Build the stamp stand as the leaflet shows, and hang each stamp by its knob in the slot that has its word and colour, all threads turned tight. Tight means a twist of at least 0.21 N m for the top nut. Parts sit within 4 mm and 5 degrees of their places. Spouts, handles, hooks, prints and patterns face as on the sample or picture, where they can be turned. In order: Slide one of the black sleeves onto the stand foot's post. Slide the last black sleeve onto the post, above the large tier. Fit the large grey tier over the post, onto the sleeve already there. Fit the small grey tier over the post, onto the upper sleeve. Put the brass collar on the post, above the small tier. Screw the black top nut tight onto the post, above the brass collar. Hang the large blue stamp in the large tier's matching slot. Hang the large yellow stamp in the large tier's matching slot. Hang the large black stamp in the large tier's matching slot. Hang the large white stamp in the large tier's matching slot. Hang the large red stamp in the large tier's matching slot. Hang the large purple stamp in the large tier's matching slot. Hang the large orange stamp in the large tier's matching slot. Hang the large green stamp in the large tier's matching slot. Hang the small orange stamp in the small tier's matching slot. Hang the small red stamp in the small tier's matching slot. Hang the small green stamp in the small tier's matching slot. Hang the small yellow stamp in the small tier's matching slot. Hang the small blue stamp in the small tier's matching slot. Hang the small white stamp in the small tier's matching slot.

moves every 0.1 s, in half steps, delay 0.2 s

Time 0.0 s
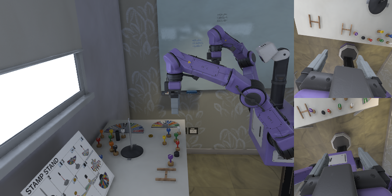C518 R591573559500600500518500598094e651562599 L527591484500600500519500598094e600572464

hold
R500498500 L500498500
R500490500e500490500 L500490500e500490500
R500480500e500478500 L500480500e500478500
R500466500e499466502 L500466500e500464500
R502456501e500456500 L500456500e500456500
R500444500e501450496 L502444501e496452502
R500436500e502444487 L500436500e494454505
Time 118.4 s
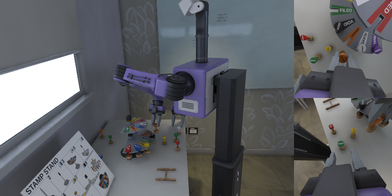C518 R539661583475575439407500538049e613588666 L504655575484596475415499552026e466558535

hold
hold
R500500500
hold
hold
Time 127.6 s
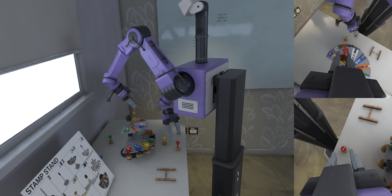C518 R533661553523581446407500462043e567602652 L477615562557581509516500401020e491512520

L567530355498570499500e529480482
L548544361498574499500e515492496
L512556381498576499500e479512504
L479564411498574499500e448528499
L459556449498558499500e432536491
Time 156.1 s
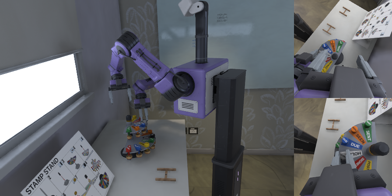C518 R488635553508581442401500486026e547589640 L458601548514581443403500477094e478519509

R500500500
R500498503
R500486510e505498506
R501472521e507494510
R512450537497492500500
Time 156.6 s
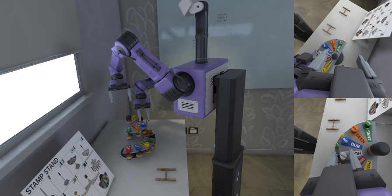C518 R488635553509581442401500486039e547589640 L458601548514581443403500477094e478519509

R529436555497484500540
R556438578497476500540e545470557
R580452596500472500540e562474567
R595474610503472500500e581490572
R599492618504474501500
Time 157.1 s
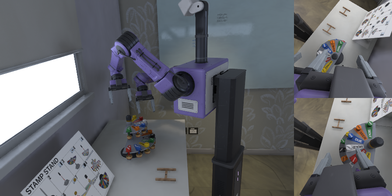C518 R494624564513580441403499477092e551584646 L458601548514581443403500477094e477519509

R601506619504472501500
R602516617503470500500e597492554
R598516612501466498500e593496543
R593516603498464496500e583498533
R571512582498472496500e567496524
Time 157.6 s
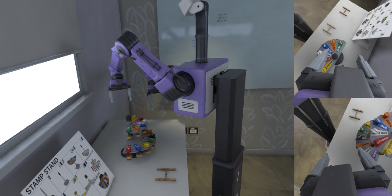C518 R515623589524582447410499457094e571582661 L458601548514581443403500477094e478519509

R549510557e543496513
R524506531501492498500
hold
hold
hold
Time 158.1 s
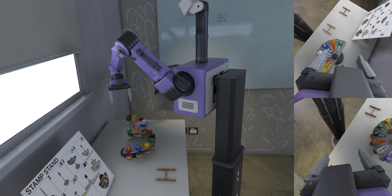C518 R528625603532581451417499444094e585582666 L458601548514581443403500477094e478519509

hold
L500498500
hold
hold
hold
hold
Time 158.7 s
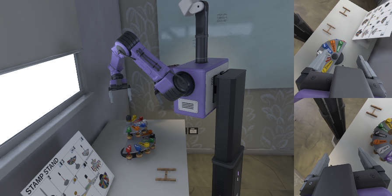C518 R528625603533581451417500444094e585582666 L458601548514581443403500477094e478519509

hold
hold
hold
hold
hold
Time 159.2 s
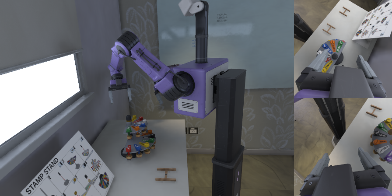C518 R528625603533581451417500444094e585582666 L458601548514581443403500477094e478519509

hold
hold
hold
hold
hold
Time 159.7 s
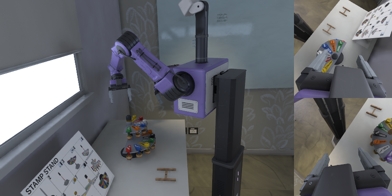C518 R528625603533581451417500444094e585582666 L458601548514581443403500477094e478519509

done
